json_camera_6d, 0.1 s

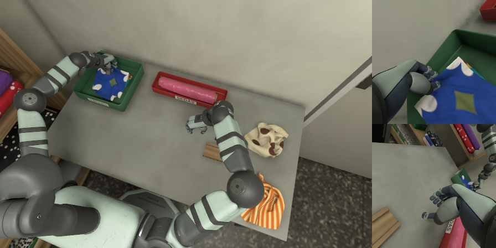R 44 31 909, 9 43 90, -98 -11 15, 33, tips 12 16 104, 18 62 105, 3 63 105, -11 63 102. L -367 -276 1107, 1 40 92, -34 86 -38, 0, tips 13 -35 103, 18 -47 105, 4 -48 105, -11 -44 102. Base. Camera 957, -1 -41 -91
{"right": {"position": [0.044, 0.031, 0.909], "rotation": [-0.167, 0.895, -0.414, -0.982, -0.112, 0.154], "gripper": 0.033, "thumb": [0.012, 0.016, 0.104], "index": [0.018, 0.062, 0.105], "middle": [0.003, 0.063, 0.105], "ring": [-0.011, 0.063, 0.102]}, "left": {"position": [-0.367, -0.276, 1.107], "rotation": [0.941, 0.306, -0.143, -0.338, 0.863, -0.375], "gripper": 0.000, "thumb": [0.013, -0.035, 0.103], "index": [0.018, -0.047, 0.105], "middle": [0.004, -0.048, 0.105], "ring": [-0.011, -0.044, 0.102]}, "base": [0.000, 0.000, 0.000]}

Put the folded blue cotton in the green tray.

{"right": {"position": [0.045, 0.031, 0.910], "rotation": [-0.167, 0.895, -0.414, -0.982, -0.113, 0.153], "gripper": 0.033, "thumb": [0.012, 0.017, 0.104], "index": [0.018, 0.061, 0.105], "middle": [0.003, 0.062, 0.105], "ring": [-0.010, 0.062, 0.102]}, "left": {"position": [-0.365, -0.278, 1.113], "rotation": [0.941, 0.307, -0.142, -0.338, 0.862, -0.378], "gripper": 0.000, "thumb": [0.014, -0.047, 0.098], "index": [0.017, -0.039, 0.102], "middle": [0.003, -0.045, 0.103], "ring": [-0.011, -0.044, 0.102]}, "base": [0.000, 0.000, 0.000]}
